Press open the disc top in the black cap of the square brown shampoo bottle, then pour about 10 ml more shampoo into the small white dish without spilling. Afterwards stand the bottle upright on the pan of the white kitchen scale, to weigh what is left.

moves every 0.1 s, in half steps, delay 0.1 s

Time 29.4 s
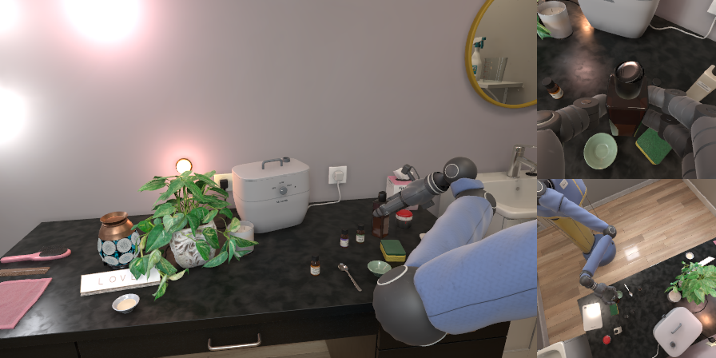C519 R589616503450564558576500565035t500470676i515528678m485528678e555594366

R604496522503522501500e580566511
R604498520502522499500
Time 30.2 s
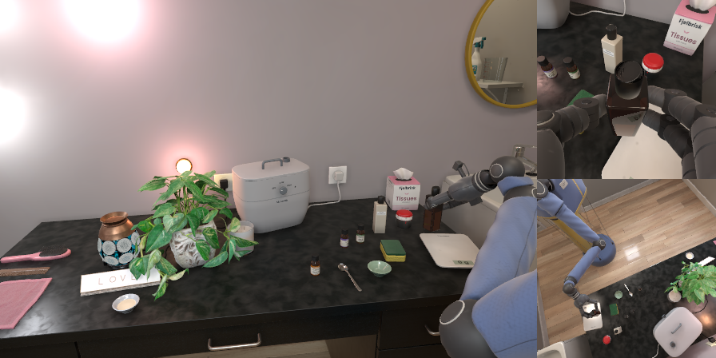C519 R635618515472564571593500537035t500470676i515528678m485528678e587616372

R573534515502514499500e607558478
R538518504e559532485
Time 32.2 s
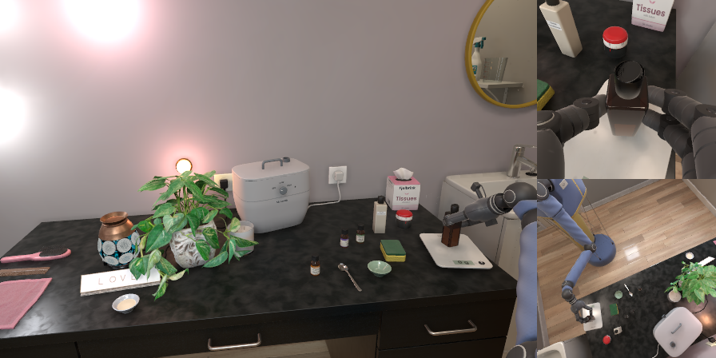C519 R653636520479563574596500527035t500470676i515528678m485528678e613631362

R502504496
R502504496
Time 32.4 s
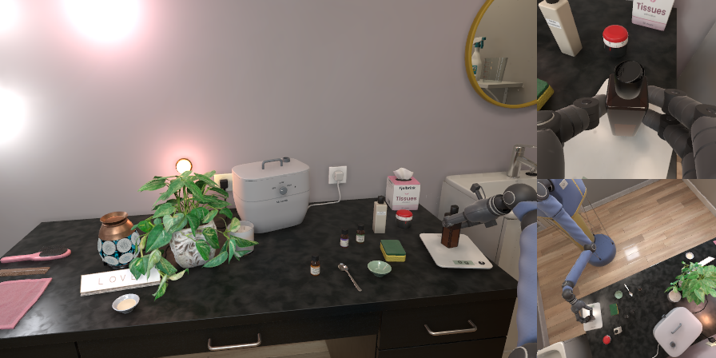C519 R653637520479563574596500527035t500470676i515528678m485528678e614632362

R501506497
R501496497
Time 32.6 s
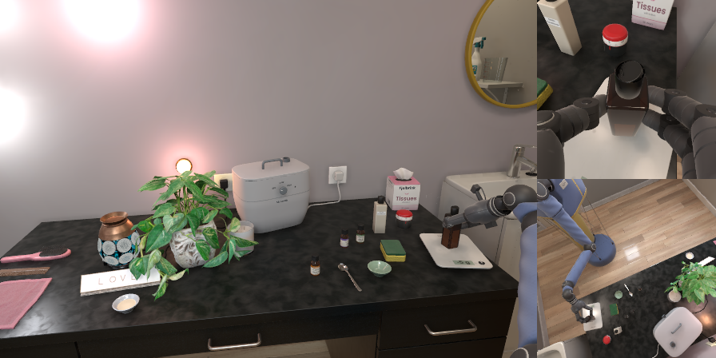C519 R653638520479563575596500527035t500470676i515528678m485528678e614632361

R501494497
hold
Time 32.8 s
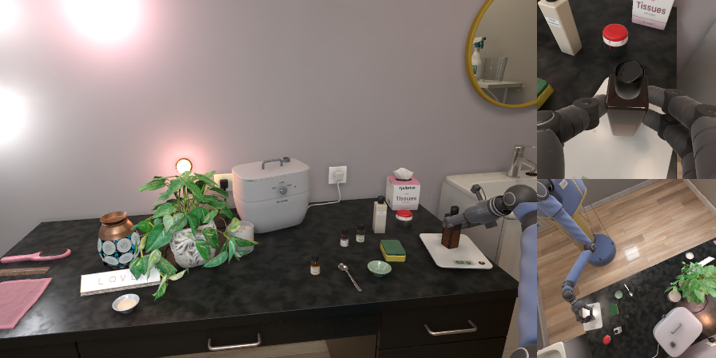C519 R653637520479563575596500527035t500470676i515528678m485528678e614632361

hold
hold
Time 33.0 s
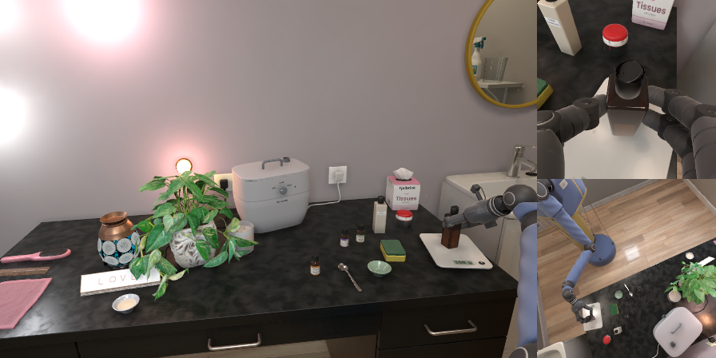C519 R653638520479563574596500527035t500470676i515528678m485528678e614632362

hold
R501498497t500514496i500488497m500488497
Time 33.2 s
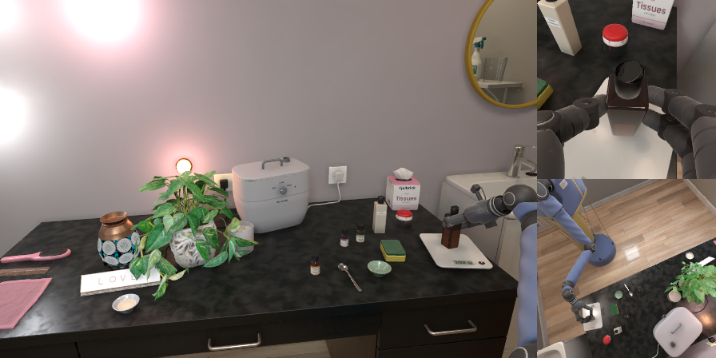C519 R653638520479563574596500527035t500470676i515528678m485528678e614632362

Rt500504499i500496499m500496499
Rt500499500i500501500m500501500
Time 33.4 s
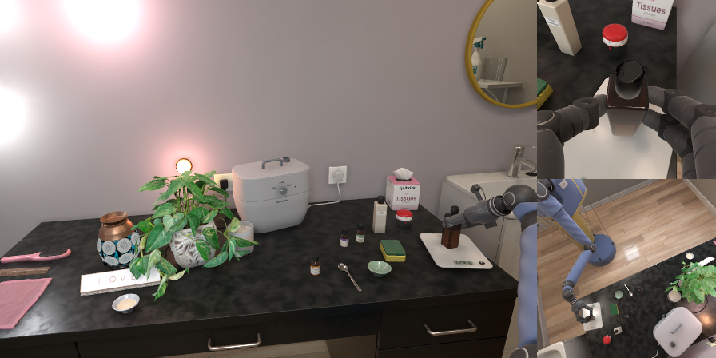C519 R653638520479563575596500527036t500470676i515529678m485529678e614632362

Rt500498500i500502500m500502500
Rt500497500i500503500m500503500
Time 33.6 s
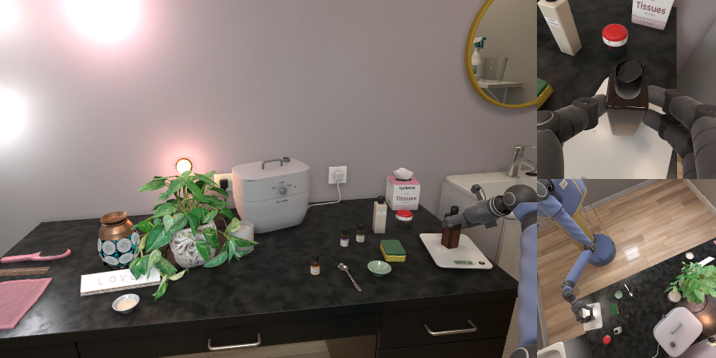C519 R653638520479563575596500527039t500469677i515530678m485530678e614632361

R501496494t500496500i500504500m500504500
R504484483t500487500i500513500m500513500
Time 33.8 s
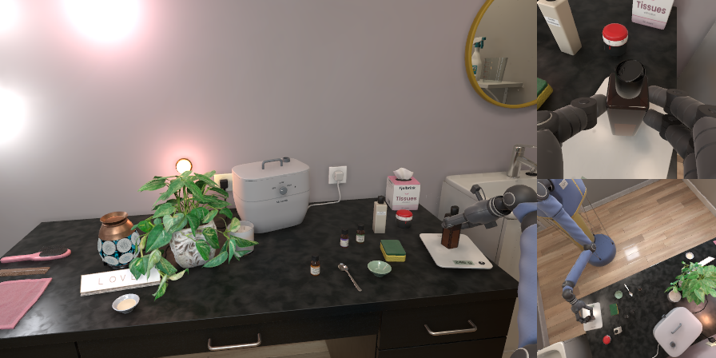C519 R653638520479563574596500527042t500467677i515531678m485531678e614632361

R506468472t500480500i500520500m500520500
R510452459t500480500i500520500m500520500
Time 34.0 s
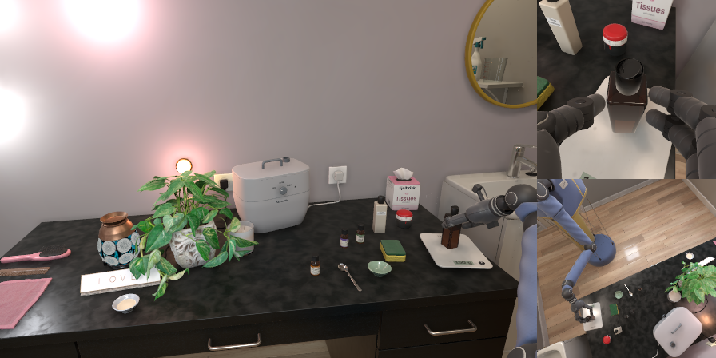C519 R653636518479563575596500527055t500460677i515538678m485538678e613632361

R514440451i500514500m500514500
R513440457
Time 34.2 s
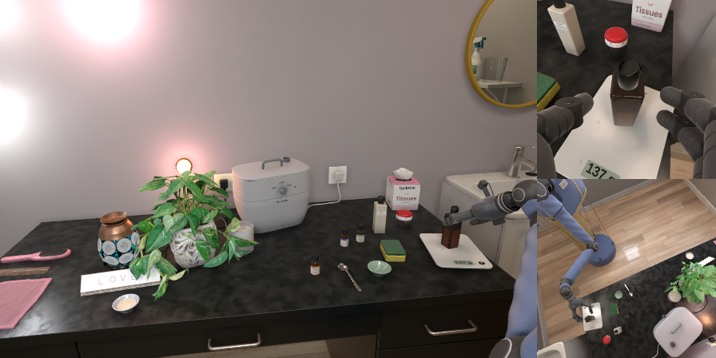C519 R655631513479563575596500527082t500447677i515551678m485551678e607629363

R512444466e443446559
R511444472t500499500e445436567
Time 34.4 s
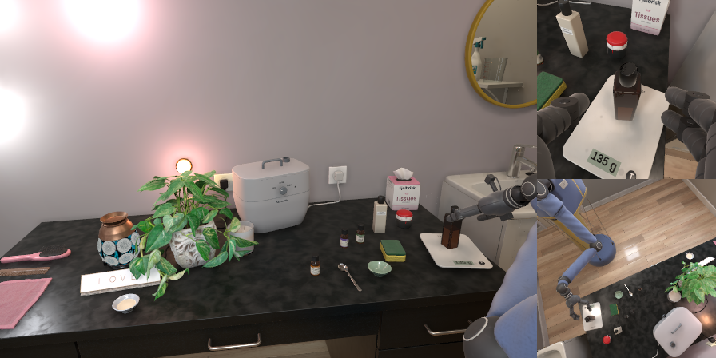C519 R656625508479563575596500527088t500444677i515555678m485555678e597623368

R511446472e432418576
R509446473e426408574
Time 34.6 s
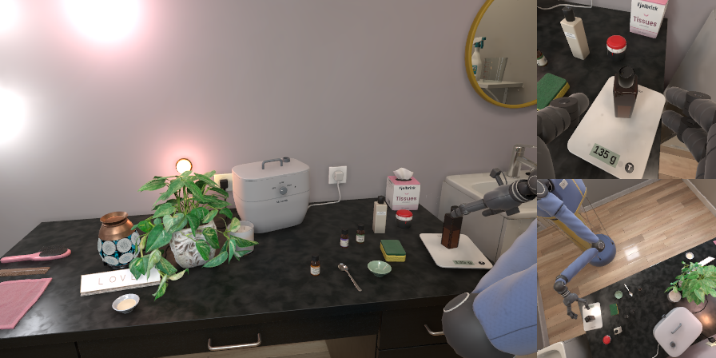C519 R657619505480563575596500527089t500444677i515555678m485555678e590616375

R508446476e437414561
R507448477e455434542
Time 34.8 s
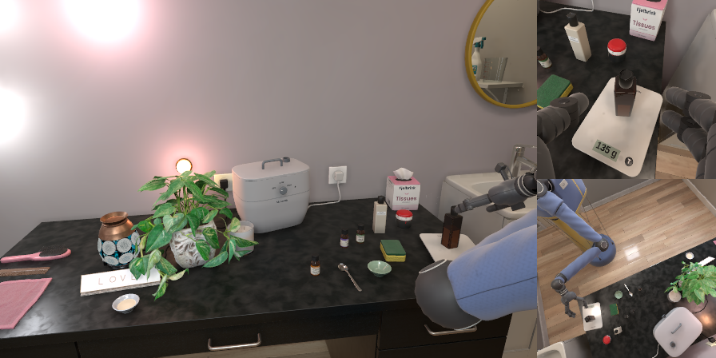C519 R657615502479563575596500527089t500443677i515555678m485555678e579604384

R508456479e478458528
R508472486
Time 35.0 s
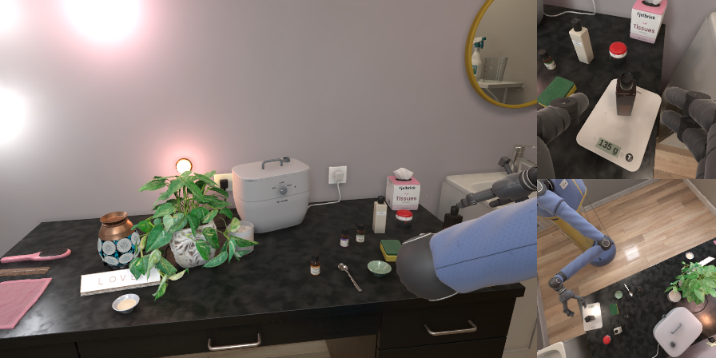C519 R658610500479563575596500527089t500443677i515555678m485555678e572593390

hold
R502496496
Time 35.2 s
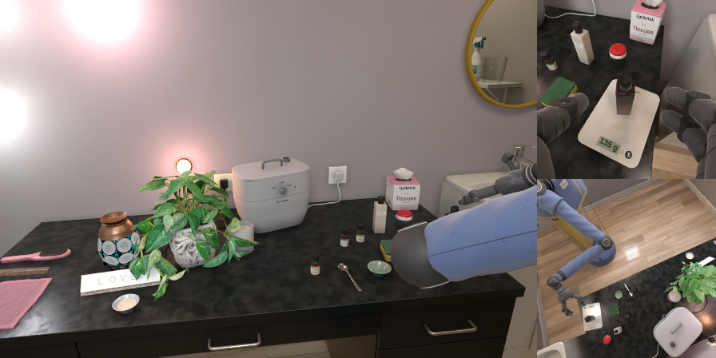C519 R658608499479563574596500527089t500443677i515555678m485555678e570588393

hold
hold
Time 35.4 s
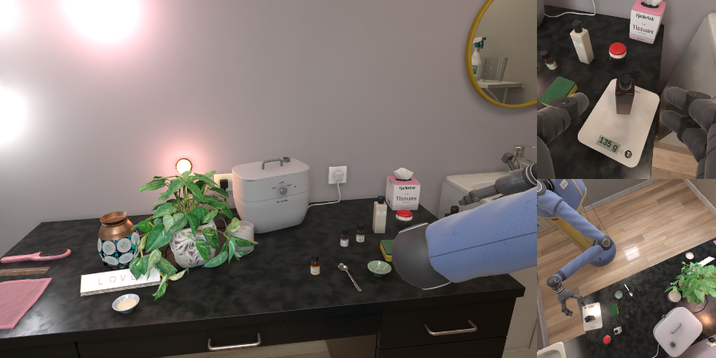C519 R658608499479564574596500527089t500443677i515555678m485555678e570589393

hold
hold
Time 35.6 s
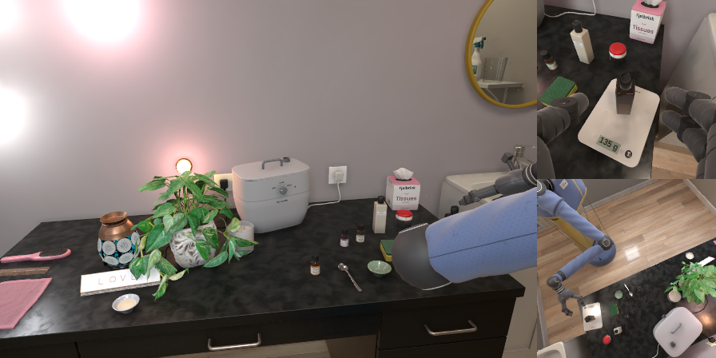C519 R658608499479564574596500527089t500443677i515555678m485555678e570589393

hold
hold
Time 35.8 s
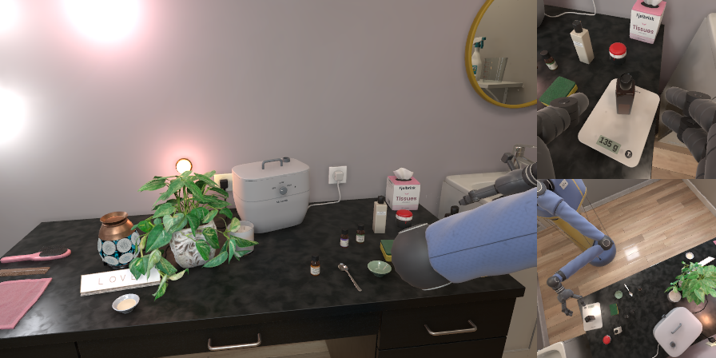C519 R658608499479564574596500527089t500443677i515555678m485555678e570589393

hold
hold
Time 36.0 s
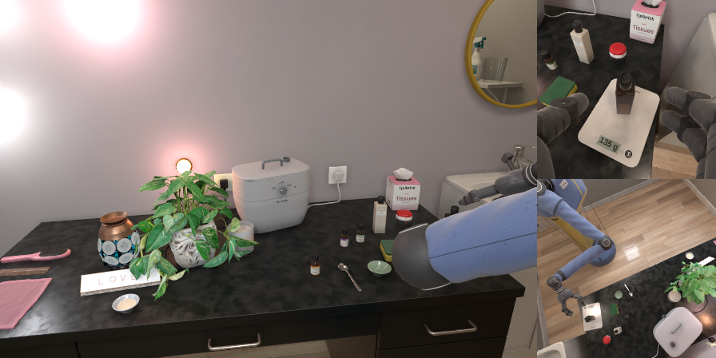C519 R658608499479564574596500527089t500443677i515555678m485555678e570589393

hold
hold
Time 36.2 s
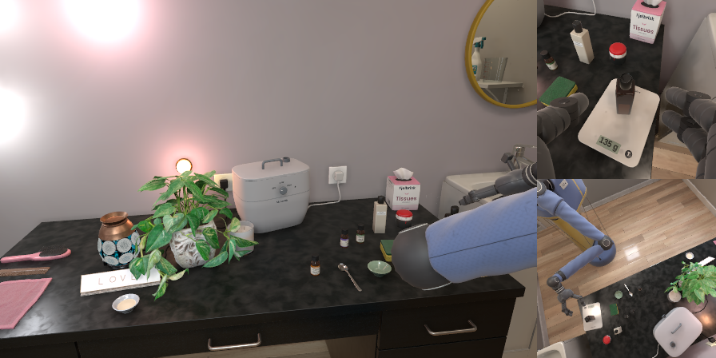C519 R658608499479564574596500527089t500443677i515555678m485555678e570589393

hold
hold
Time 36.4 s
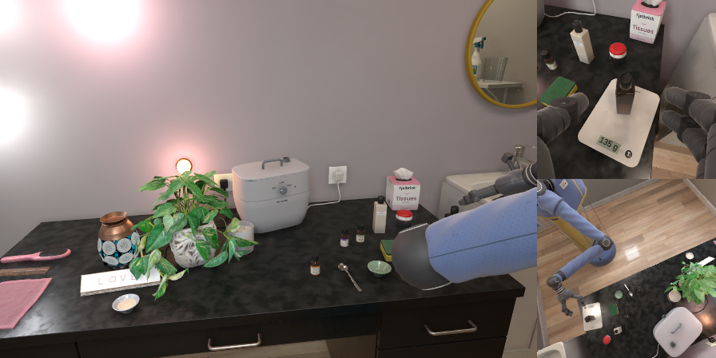C519 R658608499479564574596500527089t500443677i515555678m485555678e570589393

hold
hold
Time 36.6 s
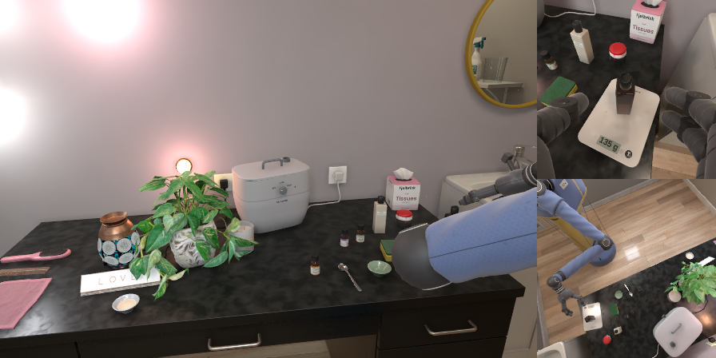C519 R658608499479564574596500527089t500443677i515555678m485555678e570589393

done
